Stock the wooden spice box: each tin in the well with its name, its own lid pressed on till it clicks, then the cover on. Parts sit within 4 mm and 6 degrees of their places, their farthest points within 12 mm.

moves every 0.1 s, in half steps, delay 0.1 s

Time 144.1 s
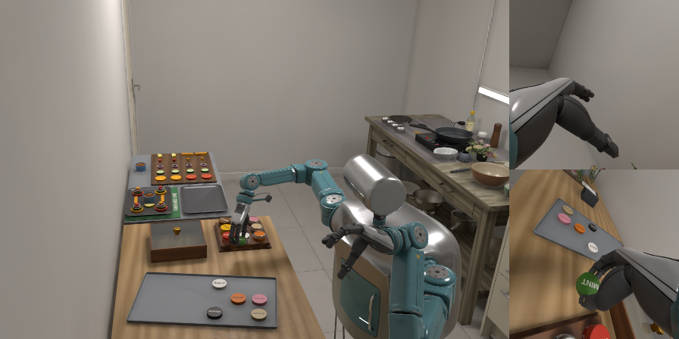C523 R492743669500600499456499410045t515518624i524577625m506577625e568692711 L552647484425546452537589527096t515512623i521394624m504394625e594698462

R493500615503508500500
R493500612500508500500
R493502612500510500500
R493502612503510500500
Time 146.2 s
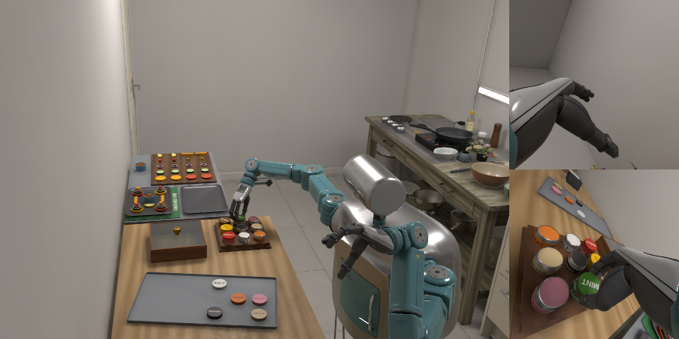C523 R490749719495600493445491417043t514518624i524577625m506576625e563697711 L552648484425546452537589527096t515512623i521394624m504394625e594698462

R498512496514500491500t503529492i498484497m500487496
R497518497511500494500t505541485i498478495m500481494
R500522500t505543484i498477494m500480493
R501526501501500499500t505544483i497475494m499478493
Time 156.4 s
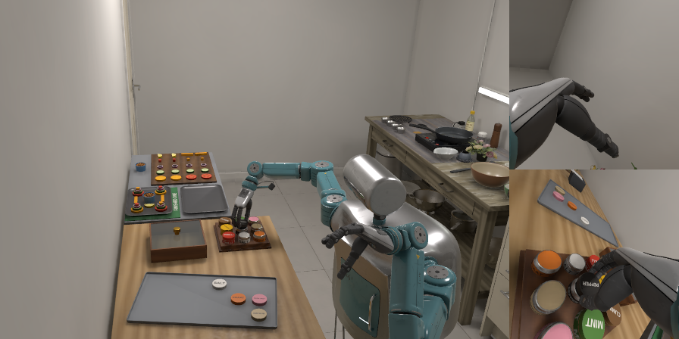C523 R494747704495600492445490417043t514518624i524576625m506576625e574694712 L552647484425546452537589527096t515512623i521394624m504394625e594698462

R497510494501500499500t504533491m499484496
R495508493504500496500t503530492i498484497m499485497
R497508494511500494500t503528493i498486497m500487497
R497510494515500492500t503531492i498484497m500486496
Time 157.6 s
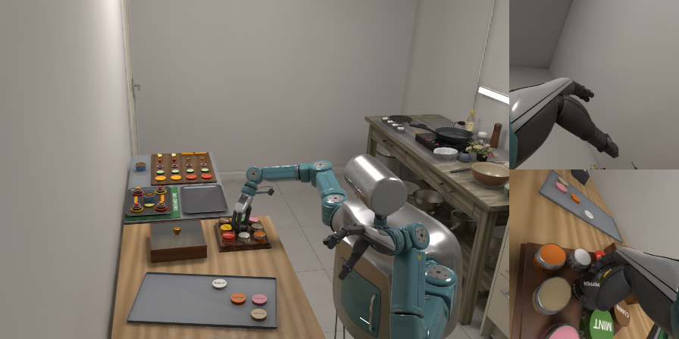C523 R493752703498600500445499417042t514518624i525574625m507575625e572693712 L553648483425546452537589527096t515512623i521394624m504394625e594698462

R503494503t501513498i499494499m500494499
R501492501t500499500i500501500m501500500
R501494501t500499500m501501500
Rt500499500i500502500m500501500
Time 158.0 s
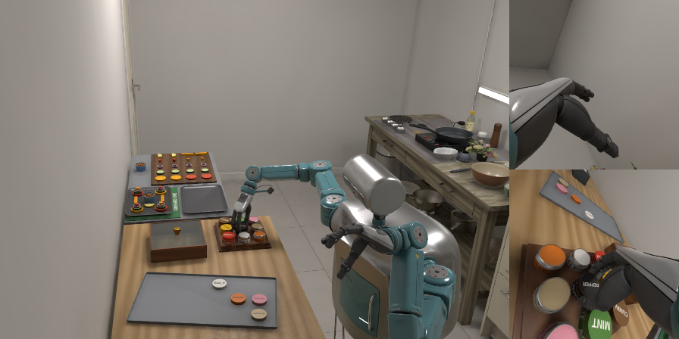C523 R493750703499600500445500416046t514515625i525576625m507576625e572693712 L552647484425546452537589527096t515512623i521394624m504394625e594698462

Rt500499500i500502500m500502500
Rt500494500i500505500m500505500
Rt501494500i499506500m500507500
Rt501497500i499504500m500505500
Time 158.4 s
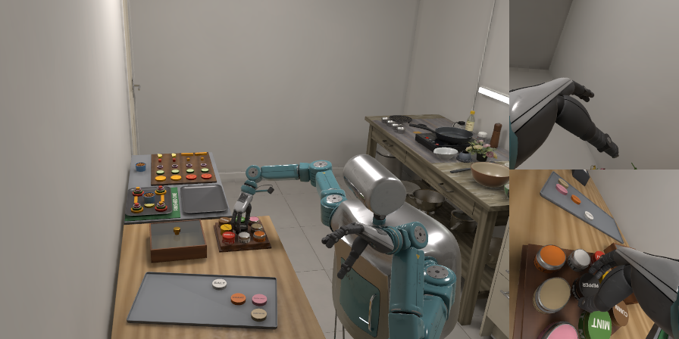C523 R493750703499600500445500416055t514511625i525581625m507581625e572693712 L552647484425546452537589527096t515512623i521394624m504394625e594698462

R500496500t501499500i499502500m500503500
R500480500t500499500i499502500
R500460497
R496442480
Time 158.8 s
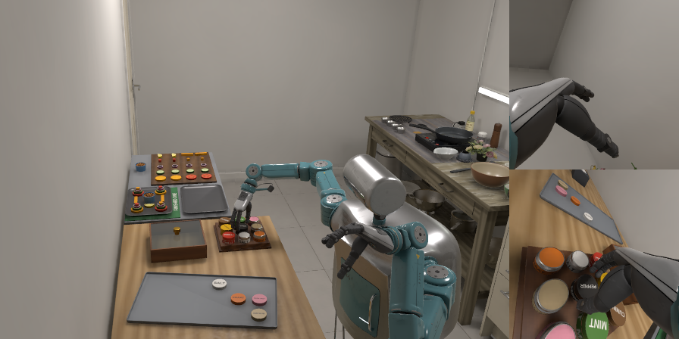C523 R493746703499600500445500416060t515509625i524584625m507584625e573692712 L552647484425546452537589527096t515512623i521394624m504394625e594698462

R492436461
R488452430
R483474403e487498499
R479490392
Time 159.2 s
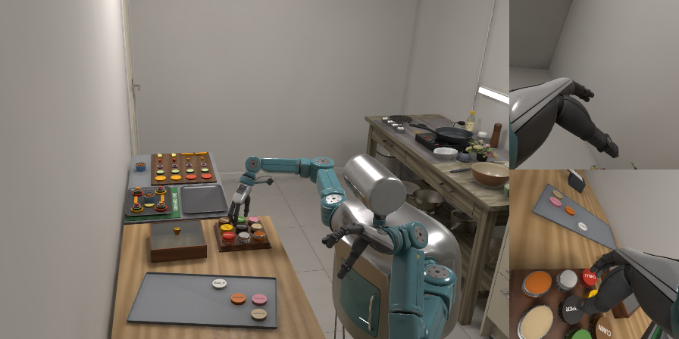C523 R491736689500600501445500416060t515509625i524584625m507584625e572689711 L552647484425546452537589527096t515512623i521394624m504394625e594698462

R479494392
R480498391
R480498391
R480500391
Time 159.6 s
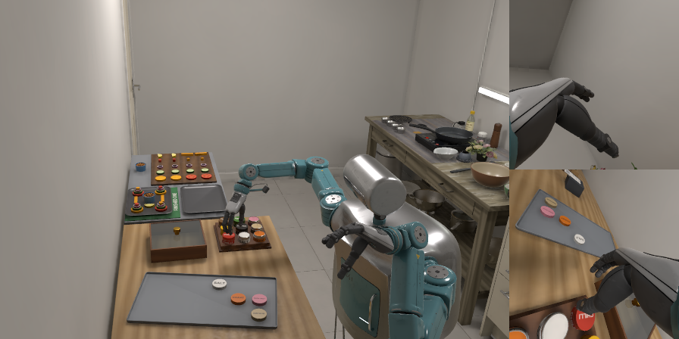C523 R487735669500600501445500416060t515509625i524584625m507584625e567689711 L552647484425546452537589527096t515512623i521394624m504394625e594698462

R480500391
R480502391
R482504392
R482510392
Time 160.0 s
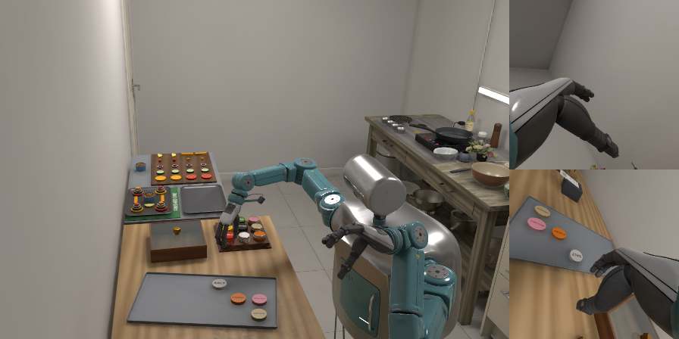C523 R483736646500600500445500416060t515509625i524584625m507584625e554689708 L552647484425546452537589527096t515512623i521394624m504394625e594698462

R481516393
R482528398
R484542407
R488552430
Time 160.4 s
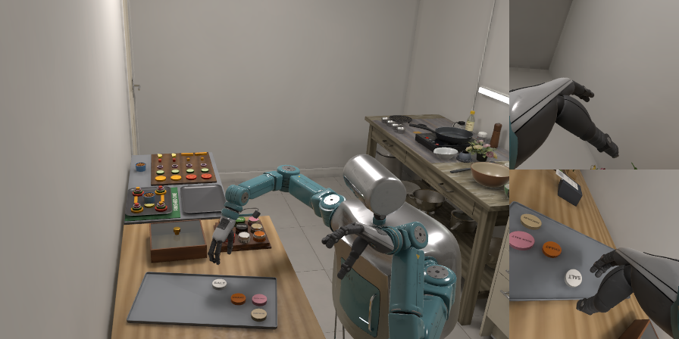C523 R479740624500600500445500416060t515509625i524584625m507584625e538694701 L552647484425546452537589527096t515512623i521394624m504394625e594698462

R492556455
R496548478
R498536493
R499520499500500500500
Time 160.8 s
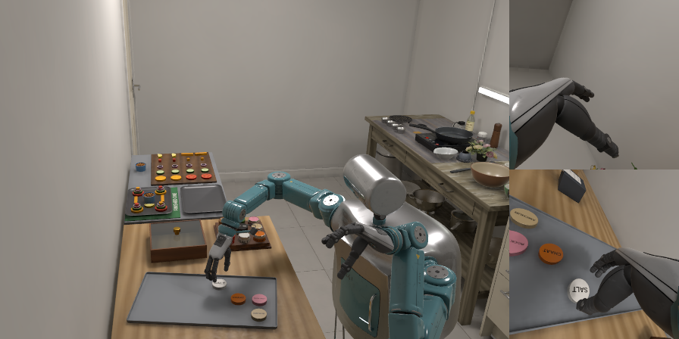C523 R477751615500600500445500416060t515509625i524584625m507584625e529700696 L552647484425546452537589527096t515512623i521394624m504394625e594698462

hold
hold
hold
R501516501t500501500i500499500m500499500
R503532503t501506500i500497500m500497500
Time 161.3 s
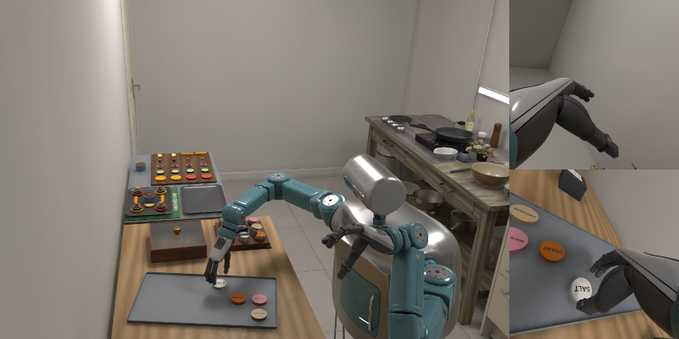C523 R477753615500600500445500416060t515509625i524584625m507584625e529700695 L552647484425546452537589527096t515512623i521394624m504394625e594698462

R500536503t500501500i500499500m500499500
R499528501t501507500i500496500m500496500
R500516500t500499500i501500500m499500500
Rm500501500
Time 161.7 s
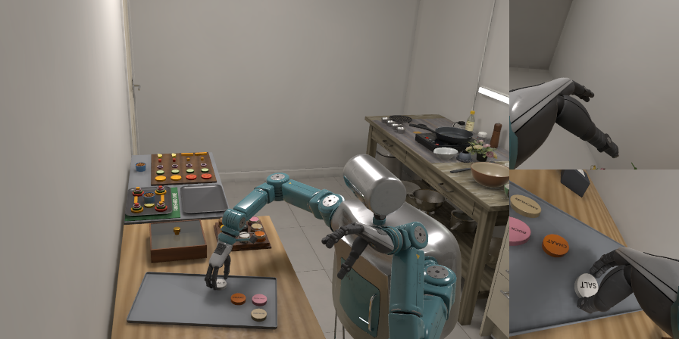C523 R477759615500600500445500416053t515513625i524581625m507581625e529701695 L552648484425546452537589527096t515512623i521394624m504394625e594698462

Ri500501500
R500500500t500502500i500497500m500497500
Rt500509500i500491500m500491500
Rt500512500i500488500m500488500
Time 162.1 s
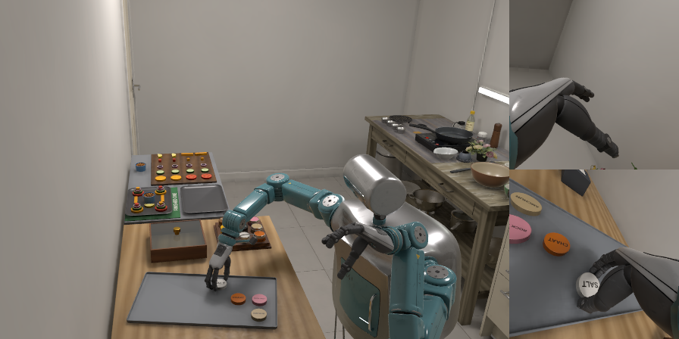C523 R477759615500600500445500416050t515514625i524579625m506579625e529701695 L552647484425546452537589527096t515512623i521394624m504394625e594698462

Rt500502500i500499500m500499500
Rt500507498i499499499m500499499
Rt501514497i499497499m500497498
R500498500t501516497i499493499m500494498
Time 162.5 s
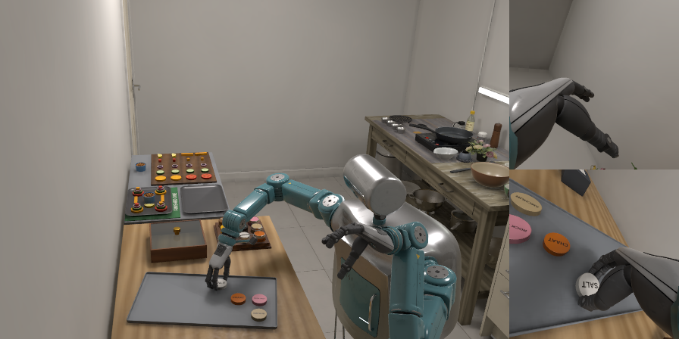C523 R477759615500600500445500416046t515516624i524577625m506577625e529701695 L552647484425546452537589527096t515512623i521394624m504394625e594698462

R502482504t501516498i499491499m500492498
R503464511i499490499m500491498
R509450535500498500500
R516444560
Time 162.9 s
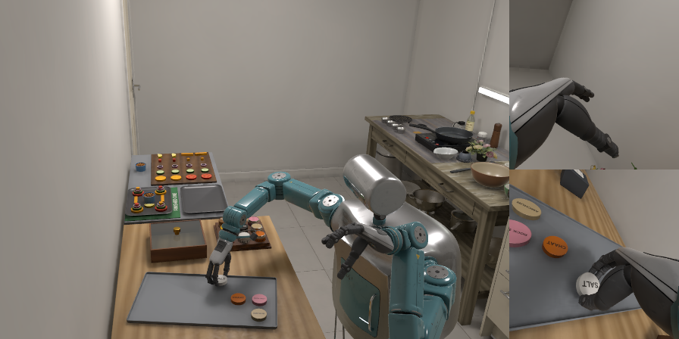C523 R478755617500600500445500416044t515517624i524577625m506577625e530700696 L552648484425546452537589527096t515512623i521394624m504394625e594698462

R521452581499498499500
R523466594499496499500e577464543
R525480601500496500500e578472536
R526488602500496500500
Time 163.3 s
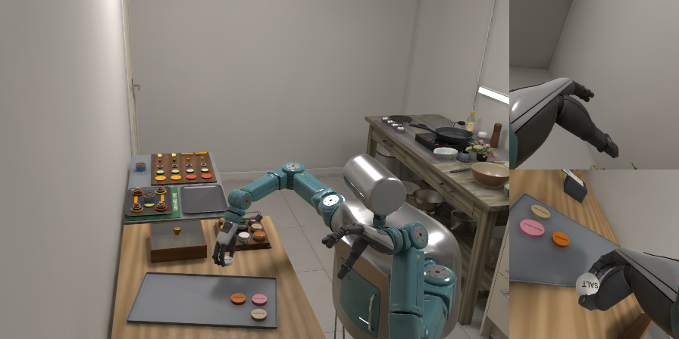C523 R482746635500600500447499415044t515517625i524576625m506576625e543692704 L552648484425546452537589527096t515512623i521394624m504394625e594698462

R528496603501496499500
R528500603501496499500
R526500602
R525500604500496500500
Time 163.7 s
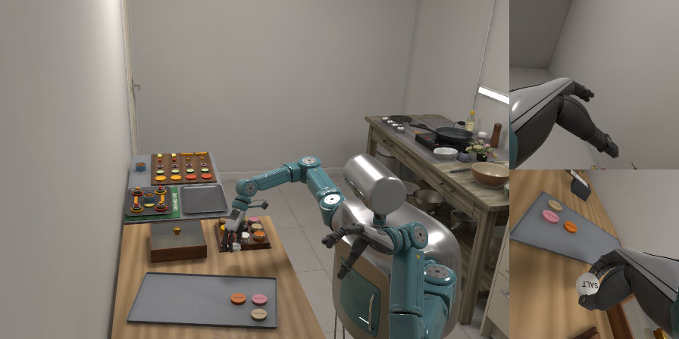C523 R489745659500600500449500414044t515517625i524576625m506576625e563687710 L552648484425546452537589527096t515512623i521394624m504394625e594698462

R526500602
R525502598501496499500
R521500584501496499500
R518500570
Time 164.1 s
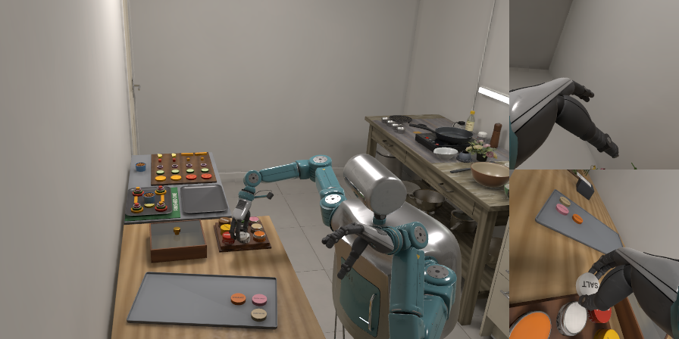C523 R494745678500600499451499413044t515517625i524576625m506576625e571687711 L552647484425546452537589527096t515512623i521394624m504394625e594698462

R512500552501498501500
R509502535
R504500517
R502500504501500499500
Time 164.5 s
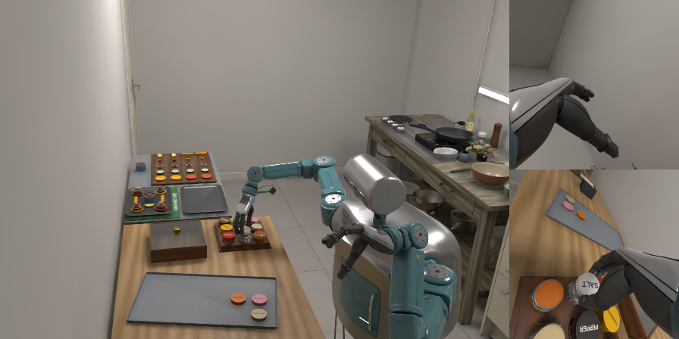C523 R496745688499600500453499412044t515517625i524576625m506576625e575688711 L552647484425546452537589527096t515512623i521394624m504394625e594698462

hold
hold
R502508504490500505500t502520496i498490498m500491498
R503518508481500509500t503530492i498485497m499487496
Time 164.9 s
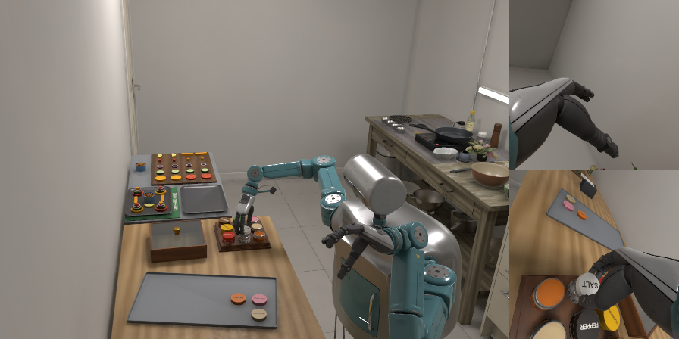C523 R496745687500600499453499412044t515517625i524576625m506576625e575687711 L552647484425546452537589527096t515512623i521394624m504394625e594698462

R503518508485500508500t503531491m499486496
R501514501t503532491i498483497m500485496
R498510496501500501500m500485496
R497508492504500498500t502529492i498484497
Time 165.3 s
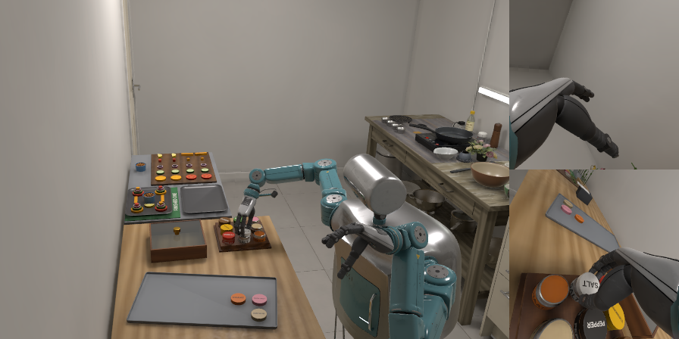C523 R497748688495599491453490412043t516518624i524576625m506576625e577691712 L552648484425546452537589527096t515512623i521394624m504394625e594698462

R495508493511500494500t502527493i498485497m500486497
R497512494517500491500t502530491i498483496m500485496
R500516497t504541485i498477494m500479493
R500522500504500498500t504543484
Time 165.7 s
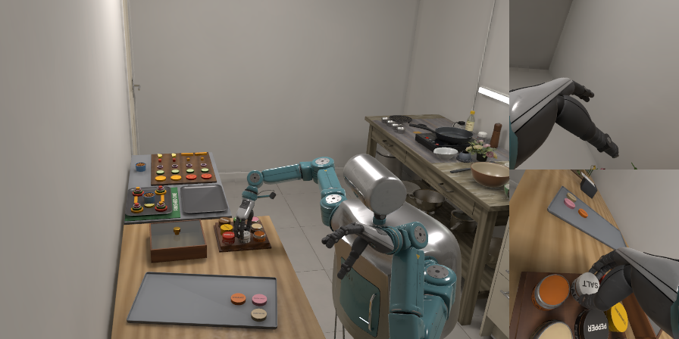C523 R496751687500600499453499412043t516518624i524576625m506575625e574689712 L552648484425546452537589527096t515512623i521394624m504394625e594698462

R501528501t504544483i497476494m500478493
R501536501t504544483
R501534501
hold
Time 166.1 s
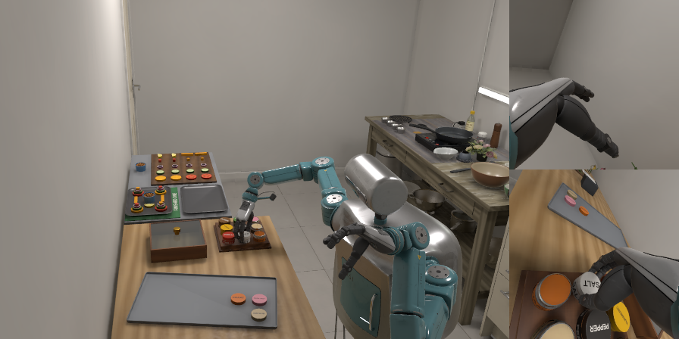C523 R496752687498600499452499412042t515518624i525575625m506575624e574689712 L553648484425546452537589527096t515512623i521394624m504394625e594698462

hold
R500510503t502524494i498488498m500489497
R500492503t500501500i500499500m500499500
R501492501t500499500i500501500m500501500
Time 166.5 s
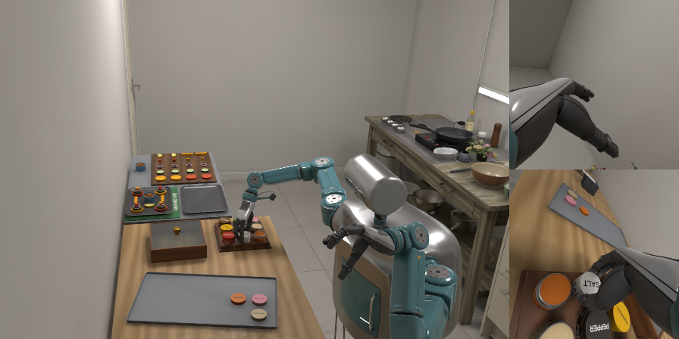C523 R496751687499600500453499412043t516518624i525575625m506575625e574689712 L552648484425546452537589527096t515512623i521394624m504394625e594698462

R501494501t500499500i500501500m500501500
Rt500499500i500502500m500502500
Rt500499500i500502500m500502500
Rt500494500i499506500m500507500
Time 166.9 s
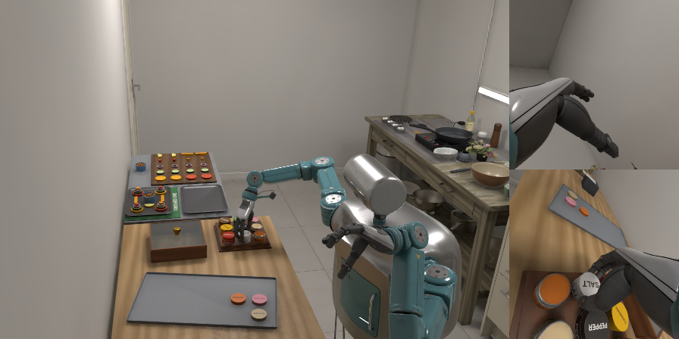C523 R496751688500600500453500412049t515514624i525578625m506578625e574689712 L552647484425546452537589527096t515512623i521394624m504394625e594698462

Rt500495500
Rt500498500i499503500m500503500
R500496500t500499500i499502500m500502500
R500478500t500499500i500502500
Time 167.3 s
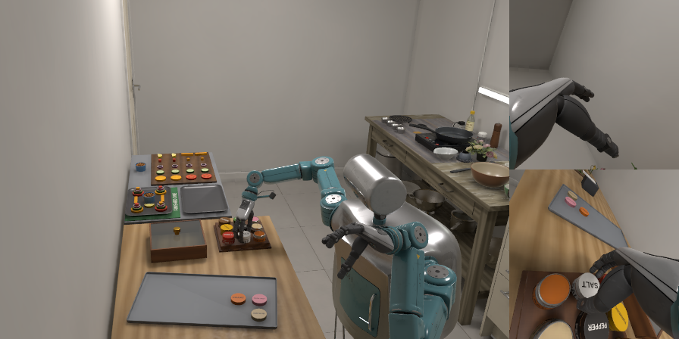C523 R496750688500600500453500412057t515510624i524582625m506583625e574689712 L552647484425546452537589527096t515512623i521394624m504394625e594698462

R501458496i500502500
R505442477500496500500
R509436454500488500500
R515454424501480499500
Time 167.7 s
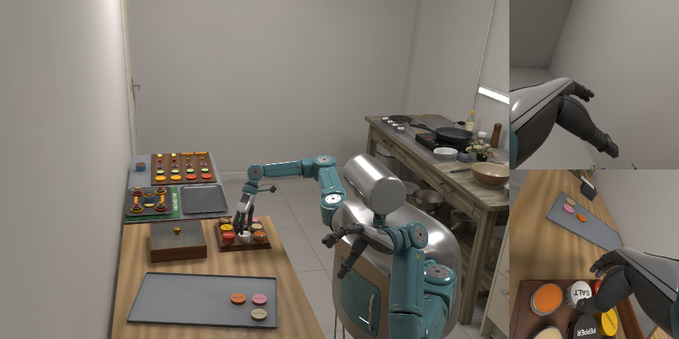C523 R497739683499600500456500410060t515509624i524584625m506584625e575686711 L552647484425546452537589527096t515512623i521394624m504394625e594698462

R518476400501476499500
R517490389499474499500
R520494389497472500500e464510497
R521498387497472500500e453514495
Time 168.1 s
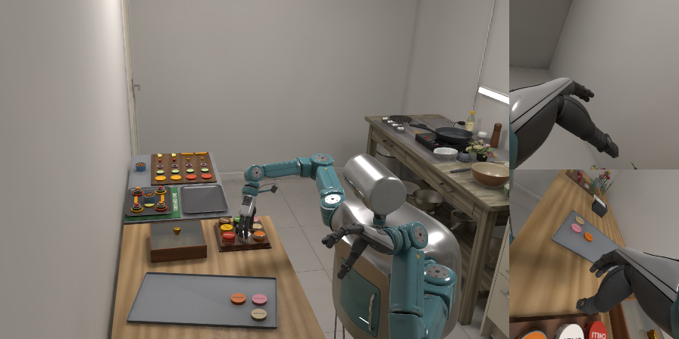C523 R500736664500600500471500404060t515509624i524584625m506584625e572685711 L552647484425546452537589527096t515512623i521394624m504394625e594698462

R521500387500472500500
R520500386500472500500
R520500389499472499500
R520500389497472500500
